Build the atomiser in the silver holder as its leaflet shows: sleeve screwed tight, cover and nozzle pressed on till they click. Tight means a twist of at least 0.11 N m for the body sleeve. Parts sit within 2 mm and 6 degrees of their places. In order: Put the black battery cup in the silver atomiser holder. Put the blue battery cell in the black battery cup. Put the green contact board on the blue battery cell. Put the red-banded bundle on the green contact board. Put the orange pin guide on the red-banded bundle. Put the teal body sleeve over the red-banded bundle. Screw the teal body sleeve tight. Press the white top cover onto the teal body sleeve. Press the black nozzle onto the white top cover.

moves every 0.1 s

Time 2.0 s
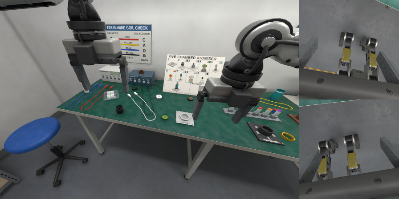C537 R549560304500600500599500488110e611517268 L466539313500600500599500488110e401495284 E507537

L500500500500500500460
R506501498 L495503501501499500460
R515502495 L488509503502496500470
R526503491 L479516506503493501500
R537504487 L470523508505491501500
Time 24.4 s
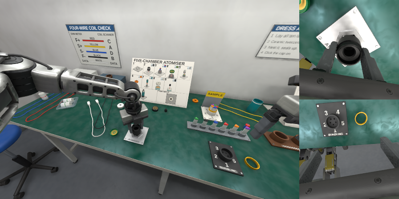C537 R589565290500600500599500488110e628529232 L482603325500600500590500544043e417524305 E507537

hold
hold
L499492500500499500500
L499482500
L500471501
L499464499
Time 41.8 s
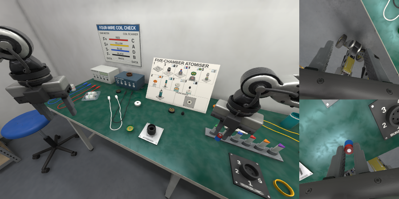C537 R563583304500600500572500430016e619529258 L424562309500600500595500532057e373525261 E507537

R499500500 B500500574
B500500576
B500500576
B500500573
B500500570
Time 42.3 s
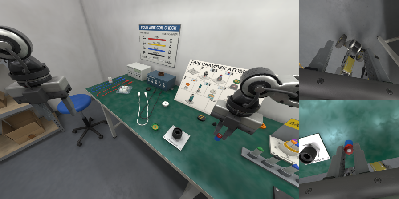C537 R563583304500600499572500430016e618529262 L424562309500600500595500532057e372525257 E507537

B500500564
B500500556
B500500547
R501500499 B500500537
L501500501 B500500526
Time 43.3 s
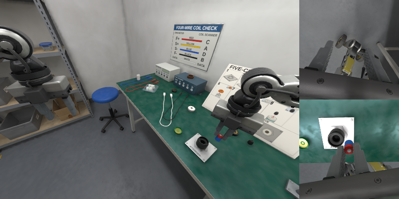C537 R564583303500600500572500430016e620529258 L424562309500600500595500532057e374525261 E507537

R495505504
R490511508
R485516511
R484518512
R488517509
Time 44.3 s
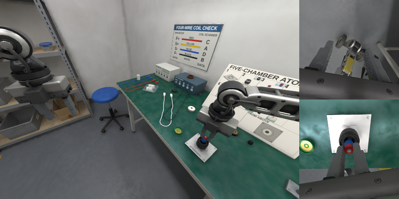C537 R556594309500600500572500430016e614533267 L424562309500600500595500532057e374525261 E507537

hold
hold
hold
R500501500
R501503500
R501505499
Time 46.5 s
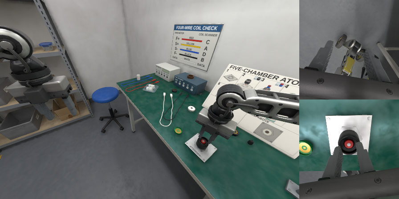C537 R556596309500600500572500430029e614535266 L424562309500600500595500532057e374525261 E507537

R494475506500499500500
R486479515500497500500
R476490525499495500500e476492528
R470498531499493500500
R468500533500493500500
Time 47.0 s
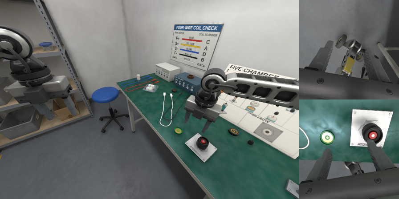C537 R545588321500600499577499437065e605530277 L424562309500600500595500532057e374525261 E507537

R471505529501494500500
R477514524501495500500
R485524516500496500500
R492532508
R498531503
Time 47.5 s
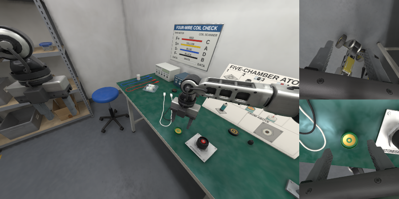C537 R536598330500600499582499442065e593535287 L424562309500600500595500532057e374525261 E507537

R500524501
R500515500
hold
R500501500
R500500500
hold
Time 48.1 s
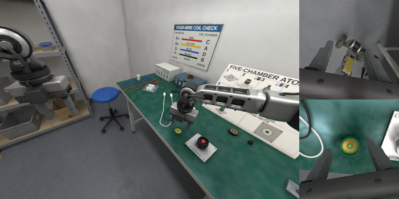C537 R536605330500600499582500442065e592539287 L424562309500600500595500532057e374525261 E507537

R500503499
R499507497501500501500
R498511497
R499512498
R500510499
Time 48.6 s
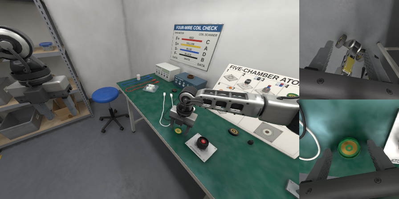C537 R535610329499600500582501442065e592541286 L424562309500600500595500532057e374525261 E507537

hold
hold
R500500500500500500467
hold
hold
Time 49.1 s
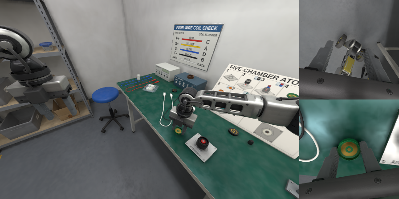C537 R535611329499600500582501442040e592542286 L424562309500600500595500532057e374525261 E507537

hold
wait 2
R500489501500500500490
R500477501
R500463500
R502455498
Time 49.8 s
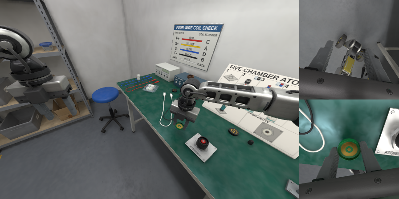C537 R535598329499600501582501442040e593537286 L424562309500600500595500532057e374525261 E507537

R509458495
R518469490
R529485485
R534498482e527496477
R524510487
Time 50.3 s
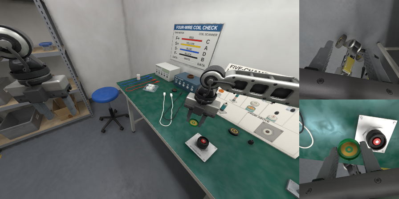C537 R548587322499600501582501442040e604530278 L424561309500600500595500532057e374524261 E507537

R509515495
R501512500500499499500
hold
R500500500500500500500
hold
R501500499
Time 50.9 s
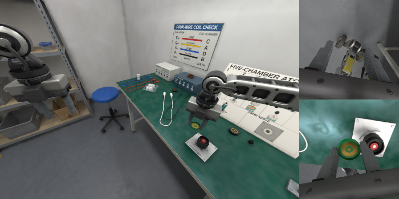C537 R549591322500600500582500443040e606531276 L424561309500600500595500532057e374525261 E507537

R504501493
R508502486
R512504479
R513504475
R511503478499500500500
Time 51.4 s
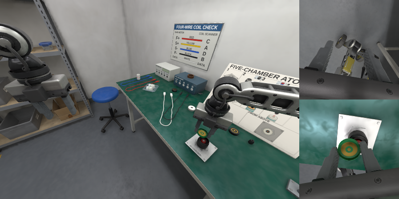C537 R555593312500600501582501443040e612532270 L424561309500600500595500532057e374525261 E507537

R509503484
R505504491
R501505497
R500504500
R500503501
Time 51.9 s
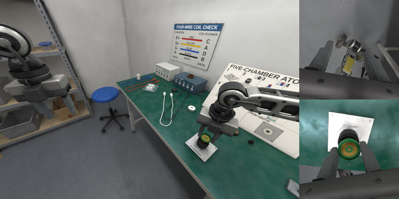C537 R557595309500600500582500443040e615533266 L424561309500600500595500532057e374525261 E507537

hold
R500501500
hold
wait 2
R500502500
R500504500
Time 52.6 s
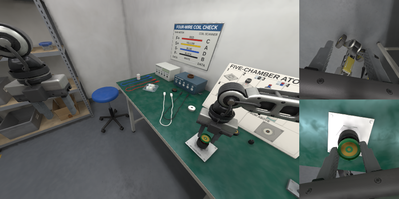C537 R557595309500600500582500443040e615534266 L424561309500600500595500532057e374525261 E507537

R500505500
R499505500
R500505500
R500504500
R500502500
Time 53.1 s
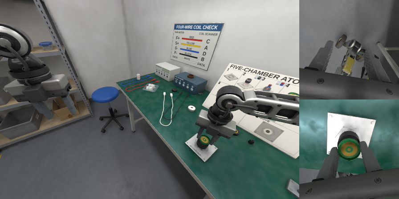C537 R556598309500600500582500443040e614535266 L424561309500600500595500532057e374525261 E507537

hold
hold
R500501500500500499513
hold
R500501500500500500500
hold
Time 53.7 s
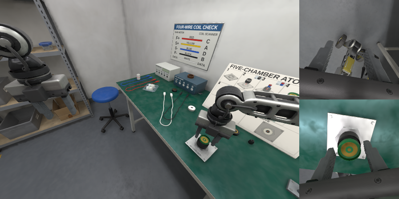C537 R556598309500600500582500443053e614535267 L424561309500600500595500532057e374525261 E507537

R500494500
R500485500
R505478503500500500508
R515476509
R526482518
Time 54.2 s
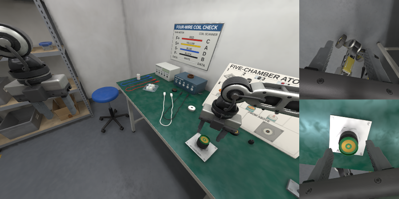C537 R559590311500600500582500443061e615532265 L424561309500600500595500532057e374525261 E507537

R536492525
R543498528
R545500529e501498498
R545500529e500498500
R544500529e498499503
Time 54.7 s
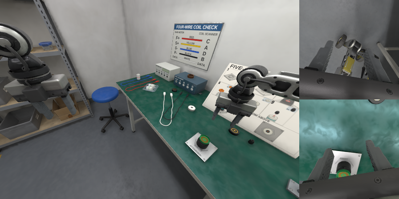C537 R582587326499600500582500443061e617531263 L424561309500600500595500532057e374525261 E507537

R543501529
R542500528
R536500524
R526500518
R515500511
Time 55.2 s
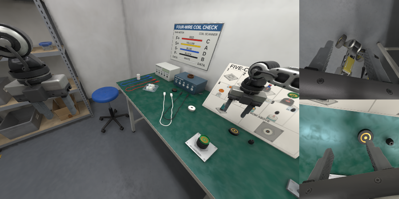C537 R602588339499600500582500443061e613531268 L424561309500600500595500532057e374525261 E507537

R506500505
hold
R500500500500500499500
hold
B500500503
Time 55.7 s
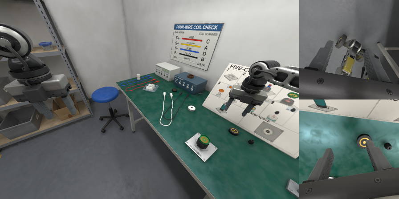C537 R604588340500600500582500443061e613531269 L424561309500600500595500532057e374525261 E507537

B500500511
B500500523
R499500501 B500500536
L499500500 B500500547
R499500501 L499500499 B500500556
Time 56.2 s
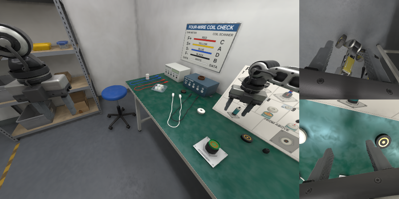C537 R604588340500600500582500443061e613531269 L424561309500600500595500532057e374525261 E507537

R499500500 B500500564
R499500500 B500500570
R499500500 L499500500 B500500574
B500500575
B500500575
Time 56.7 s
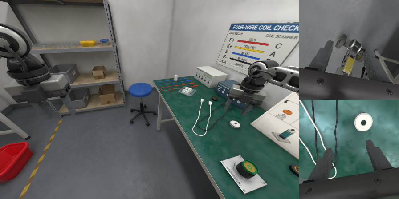C537 R603588341500600500582500443061e612531269 L423561309500600500595500532057e374525261 E507537

B500500572
B500500568
B500500561
L501500500 B500500553
B500500543
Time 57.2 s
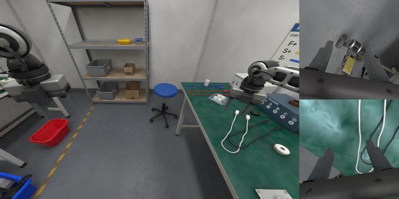C537 R604588340501600500582499443061e613531269 L424561309500600500595500532057e374525261 E507537

R501500500 B500500532
B500500520
R501500499 L501500501
R502500499 B504500500
B512500497
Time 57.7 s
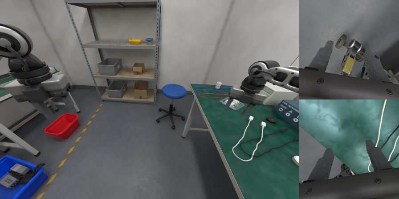C537 R604587340501600500582499443061e613531269 L424561310500600500595500532057e374525262 E507537

R500501501 B522500496
B530500495
B538500493
B545500491
B551499490
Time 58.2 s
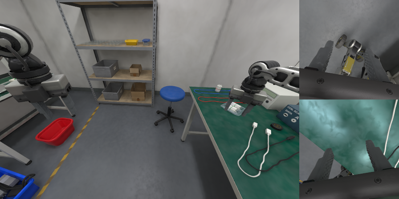C537 R604588340500600500582500443061e613531269 L424561310500600500595500532057e374525262 E507537

B557499489
B561499488
B565499487
B567499487
B568499486
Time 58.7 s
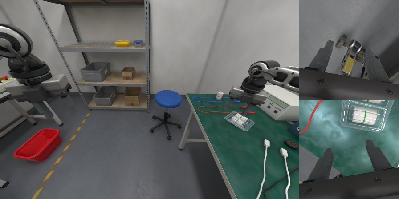C537 R604588340500600500582500443061e613531269 L424561309500600500595500532057e374525261 E507537

B569499486
B568500487
B566500487
B562499488
B558499488
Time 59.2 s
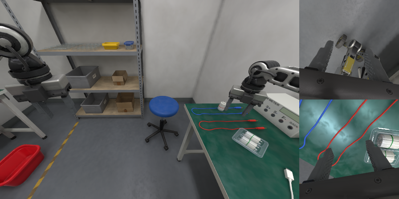C537 R604588340500600500582500443061e614531271 L424561309500600500595500532057e375525265 E507537

B553499489
B548500491
B541500492
B533500493
B525500495
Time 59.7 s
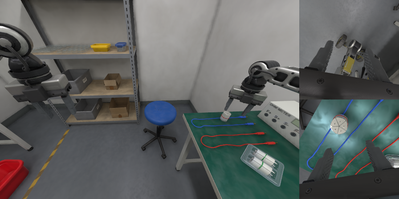C537 R604588340500600500582499443061e613531268 L424561309500600500595500532057e374525261 E507537

R500499499 B516500497
B507500499
hold
hold
hold
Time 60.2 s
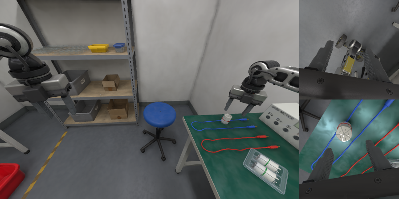C537 R604588340500600500582500443061e613531269 L424561310500600500595500532057e374525262 E507537

hold
hold
R501506506
R502513512
R502519511
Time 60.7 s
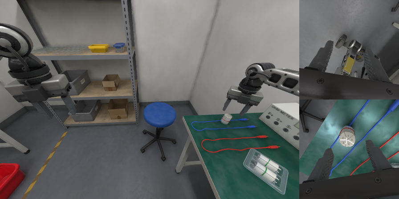C537 R604590343500600500582500443061e611532271 L424561309500600500595500532057e374525261 E507537

R501521506
R500522503
R501523501
R500521500
R500517500
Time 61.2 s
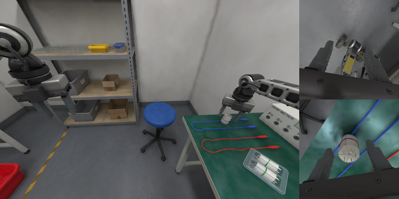C537 R605602345500600500582500443061e609538273 L424561309500600500595500532057e374525261 E507537

R500510500
hold
hold
R500500500500500500467
hold
hold
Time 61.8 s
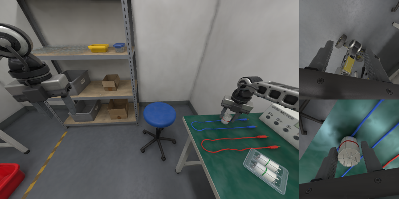C537 R605605345500600500582500443037e609539273 L424561309500600500595500532057e374525261 E507537

hold
hold
hold
R500490500
R500479500
R500466500
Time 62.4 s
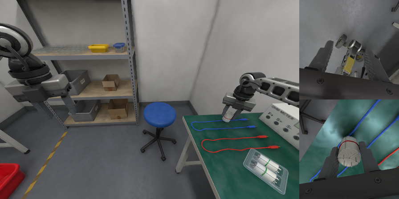C537 R605599345500600500582500443036e609537273 L424561309500600500595500532057e374525261 E507537

R498459499
R491460498500502501500
R483468497500505500500
R471479495500508500500
R460489493500510500500
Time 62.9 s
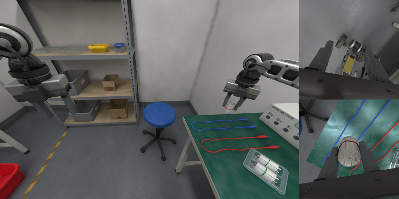C537 R597582343500600500578500437036e610530272 L424561309500600500595500532057e374525261 E507537

R454496491499511500500
R452499490500512501500e495495506
R450500490500513501500
R450500490500513500500
R452500491500512500500
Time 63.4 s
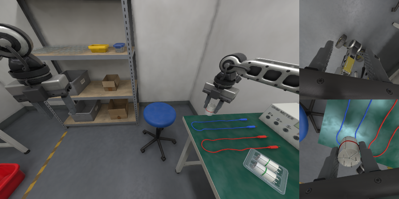C537 R568581337501600500559500420036e607528275 L424561309500600500595500532057e374525261 E507537

R456500492500511501500
R466500493500509501500
R477500495500506500500
R488500498500503500500
hold
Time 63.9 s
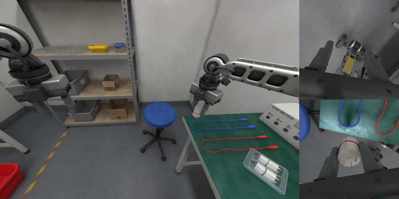C537 R554581335501600500549500413036e602528280 L424561309500600500595500532057e374525261 E507537

hold
hold
hold
B499500500
B496500501
B491500502
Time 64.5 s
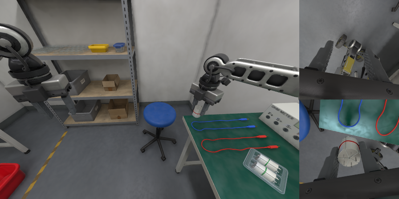C537 R554581335500600500549500413036e601528280 L424561309500600500595500532057e374525261 E507537

B485500504
B478500506
B472500508
B466500509
B461499510
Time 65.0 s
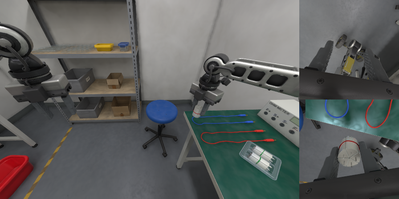C537 R554581335500600500549500413036e602528280 L424561309500600500595500532057e374525261 E507537

B455499512
B451499513
B446500514
B442500515
B439499516
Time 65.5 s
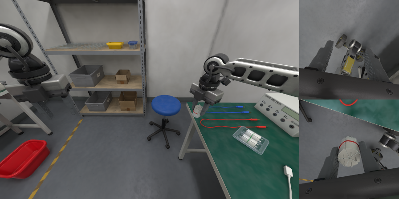C537 R554581335500600500549500413036e602528280 L424561309500600500595500532057e374525261 E507537

B436499517
B433499518
B431499519
B429498519
B428498519
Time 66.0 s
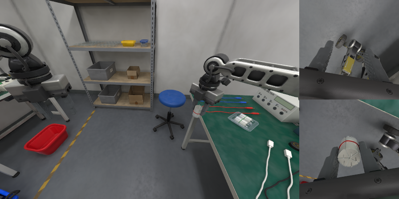C537 R554581335500600500549500413036e602528280 L424561309500600500595500532057e374525261 E507537

B428499519
B429499519
B430499519
B431499518
B433499518
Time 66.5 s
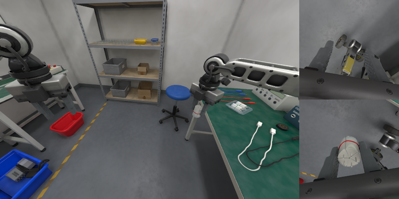C537 R554581335500600500549500413036e602528280 L424561309500600500595500532057e374525261 E507537

B435499517
B438499516
B442499515
B446499515
B450499514
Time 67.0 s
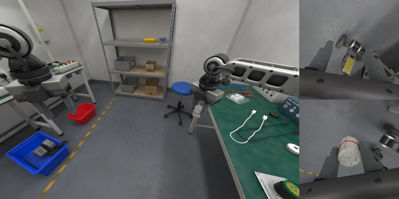C537 R554581335500600500549500413036e602528280 L424561309500600500595500532057e374525261 E507537

B455500512
B460500510
B465500509
B471500508
B478500506
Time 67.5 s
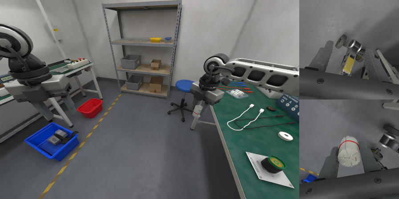C537 R554581335500600500549500413036e602528280 L424561310500600500595500532057e374525262 E507537

B484500504
B490500503
B496500501
B499500493
B500500481
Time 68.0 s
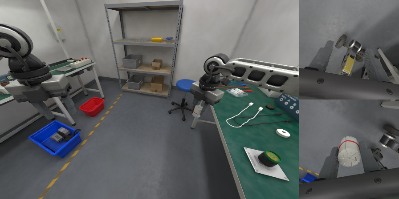C537 R554581335500600500549500413036e602528280 L424561310500600500595500532057e374525262 E507537

B500500468
R501500500 L501500500 B500500456
R501500500 L501500501 B500500445
R501500499500501501500 B500500437
R501500499 B500500431
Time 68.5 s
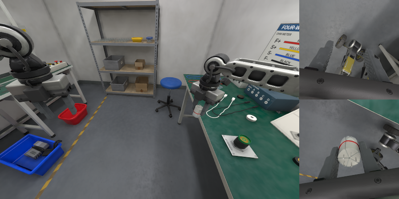C537 R555581335500600500549500413036e602528280 L424561310500600500595500532057e374524262 E507537

L501500500 B500500428
B500500427
R500500500 B500499428
B500499431
B500500437
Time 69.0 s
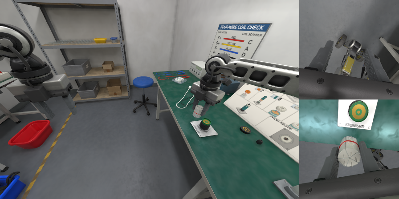C537 R555581334499600500549501413036e602528279 L424561310500600500595500532057e374524262 E507537

B500501446
B500500457
R499500500 L499500499 B500500469
B500500481
R499500501
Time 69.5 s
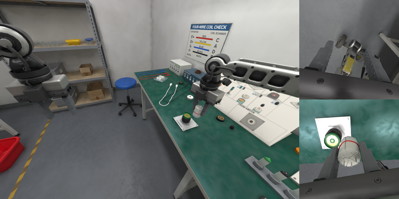C537 R555581335499600500549501413036e602528280 L424561309500600500595500532057e374524262 E507537

R498500501500499499500 L498500500
L499500500
R500499500
hold
hold
